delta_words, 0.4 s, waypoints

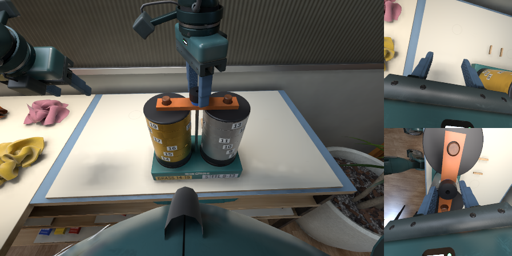R 13 204 292, 1 100 1, -39 0 92, 46. L -279 216 320, -1 84 54, 100 0 3, 60. Base. Head -2 47. Camera 480, 0 73 68, 100 0 0

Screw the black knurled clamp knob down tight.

R near 1 ccw 55 L right 0 tipaway 0 B499500500 E500500
